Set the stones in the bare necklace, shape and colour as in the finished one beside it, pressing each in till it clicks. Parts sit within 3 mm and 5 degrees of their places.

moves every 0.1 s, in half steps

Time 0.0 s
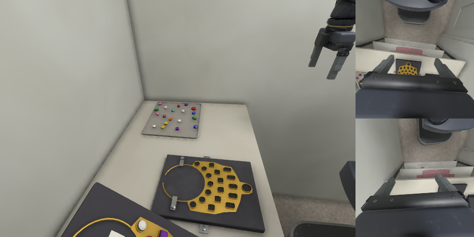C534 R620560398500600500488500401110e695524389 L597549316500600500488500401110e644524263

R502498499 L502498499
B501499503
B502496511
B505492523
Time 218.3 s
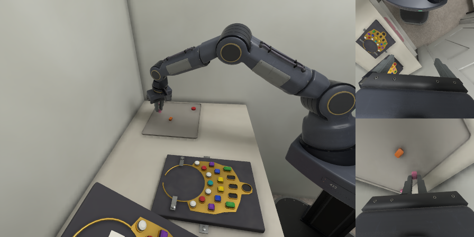C534 R471617440483596524417500445013e542529389 L589516276500600500564500423110e661490274

R562476409500478500500
R565482408501478498500
R566486404501476498500
R563488405498478499500
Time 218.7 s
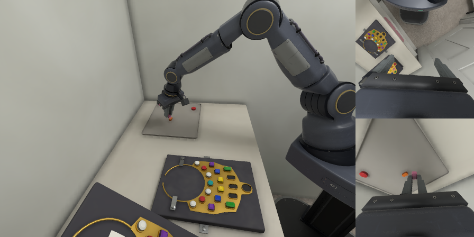C534 R484613420479595522428500431013e554511380 L589516276500600500564500423110e661490274

R563490407498478499500
R566492404500476500500
R566492404501478498500
R564494403501478498500
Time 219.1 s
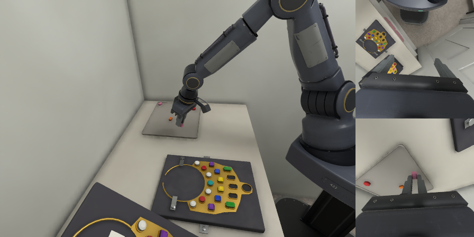C534 R498612399476595518440500420013e566501375 L589516277500600500564500423110e660490274

R563496405500478500500
R563496407498478499500
R566498404498476499500
R566500404500476500500
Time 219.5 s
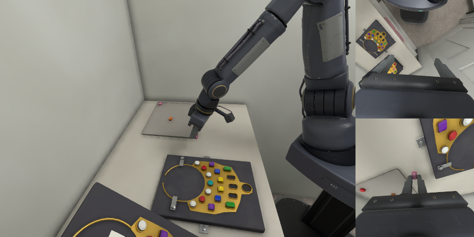C534 R511611378473596513455500411013e577495371 L589516277500600500564500423110e660490274

R563500405500478500500
R561502406500478500500
R563506407500478500500
R563508405500476500500
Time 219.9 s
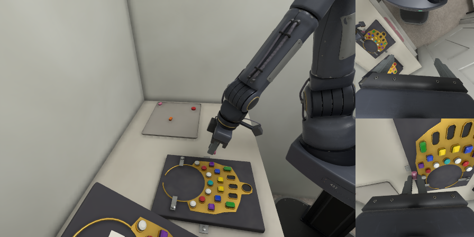C534 R524613358471595509471500404013e584492364 L589516276500600500564500423110e660490274

R556512417499480497500
R548514431499484497500
R533514451500490500500
R523512471500494500500
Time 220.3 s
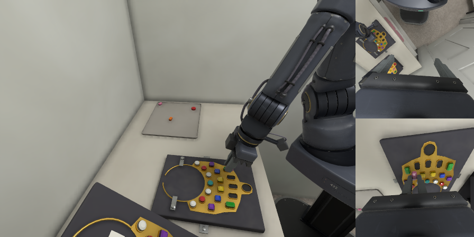C534 R534616343471596506482501402013e588492355 L589516276500600500564500423110e660490274

R510506487
hold
R502498501
hold
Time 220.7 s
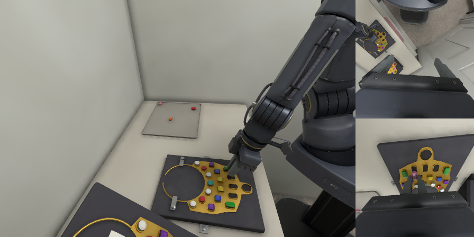C534 R536616341471596505484500401013e588492353 L589516276500600500564500423110e660490274

R502500501
R502510501
R502522501499500502500
R502522501
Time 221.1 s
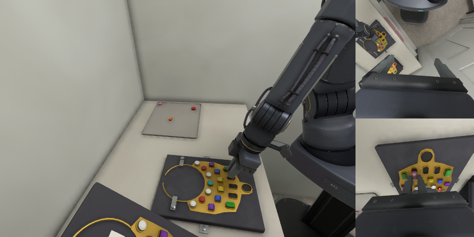C534 R535620341471595505483500401013e587493350 L589516276500600500564500423110e660490274

R502516501
R504510502
R502508501500500500510
hold
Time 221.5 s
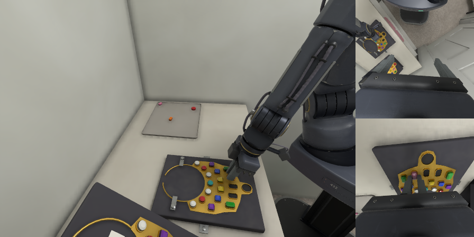C534 R535622341471595505483500401013e585495347 L589516276500600500564500423110e660490274

hold
hold
hold
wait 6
R501500503
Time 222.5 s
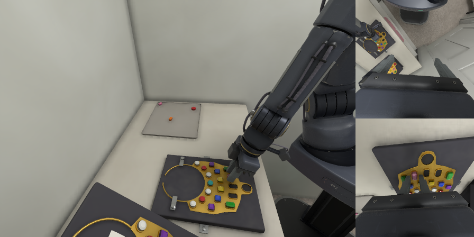C534 R535622341471595505483500401023e585495347 L589516276500600500564500423110e660490274

hold
hold
hold
R502486501
R502476501499500497500
